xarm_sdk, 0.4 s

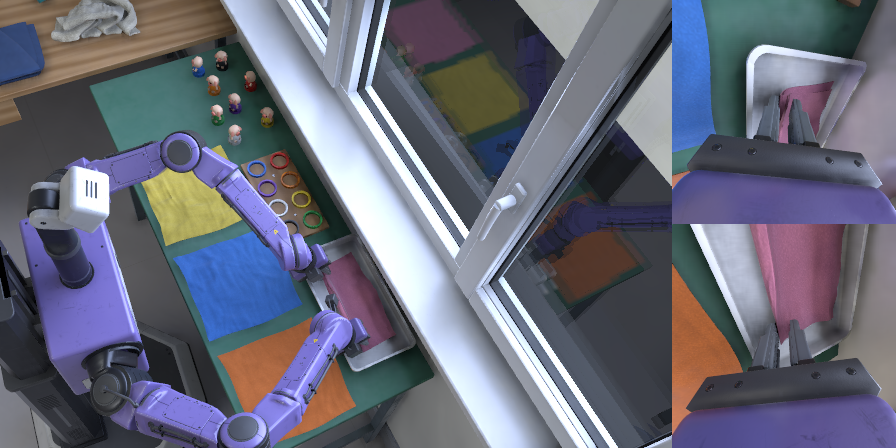R 618 -258 769, 47 3 -88, 88 6 47, 18. L 605 -48 768, 47 3 -88, 88 5 47, 18. Base. Camera 167 -734 2410, 28 42 -86, 92 -38 11
right.set_servo_cartesian([618.1, -258.4, 768.7, 152.1, 0.0, 93.8])
right.set_gripper_position(167)
left.set_servo_cartesian([604.5, -47.8, 768.4, 152.0, -0.2, 93.5])
left.set_gripper_position(159)
base.move(0.0, 0.0, 0.0)

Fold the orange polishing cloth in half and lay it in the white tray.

right.set_servo_cartesian([598.6, -259.7, 805.2, 153.6, 0.1, 93.8])
left.set_servo_cartesian([585.6, -49.2, 805.5, 153.6, 0.0, 93.5])
